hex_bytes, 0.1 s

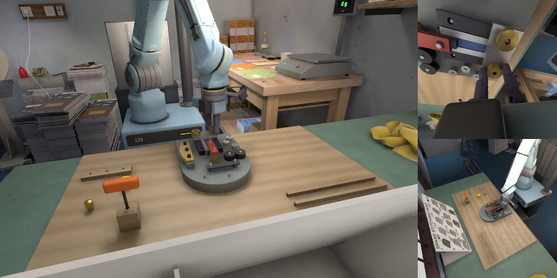R 7 272 618, 0 100 0, -64 0 77, 24. Camera 349, -2 44 90, 100 4 0

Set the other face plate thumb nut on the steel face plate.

81C80E80080180AAA6FFC
